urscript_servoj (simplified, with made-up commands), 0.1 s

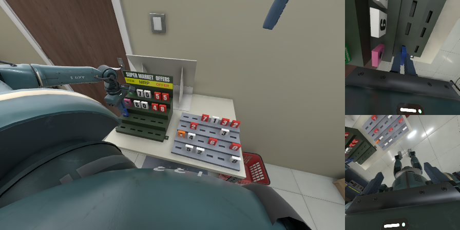R joints 154 13 -101 85 -29 100 -108, 288 -3 539, 0 0 -100, 0 -100 0, 110. L joints 67 102 -87 105 -90 70 -63, 294 537 110, 1 0 -100, -92 -39 0, 11. Torso joints 488. Base. Head 37 47. Camera 93 48 556, 55 41 -73, 60 -80 0
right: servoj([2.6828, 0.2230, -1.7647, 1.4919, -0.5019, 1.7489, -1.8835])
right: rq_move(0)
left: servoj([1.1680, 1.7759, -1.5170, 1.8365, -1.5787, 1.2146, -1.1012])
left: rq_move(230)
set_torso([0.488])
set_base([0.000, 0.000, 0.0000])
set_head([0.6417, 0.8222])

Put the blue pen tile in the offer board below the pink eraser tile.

left: servoj([1.1603, 1.7712, -1.5254, 1.8333, -1.5797, 1.2014, -1.1000])
left: rq_move(255)
set_head([0.6395, 0.8203])
